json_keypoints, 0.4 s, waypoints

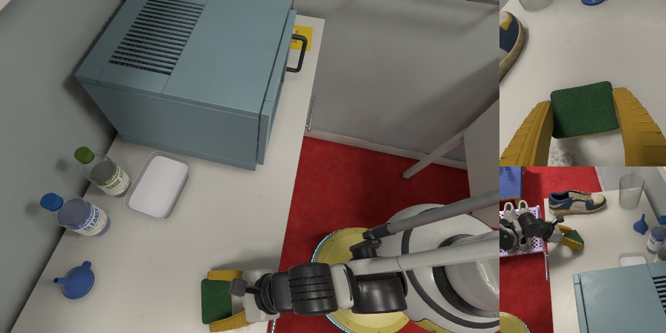R 225 -566 30, 23 -65 -72, -94 -34 0, 80. Camera 203 -497 703, -42 -9 -90, -24 97 1
{"arm": {"points": [197.3, -487.2, 115.8, 272.6, -548.6, 29.4, 178.2, -582.7, 29.6]}}

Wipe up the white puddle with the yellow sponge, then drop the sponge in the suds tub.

{"arm": {"points": [159.0, -530.8, 158.0, 228.8, -599.8, 73.1, 133.4, -625.7, 73.3]}}
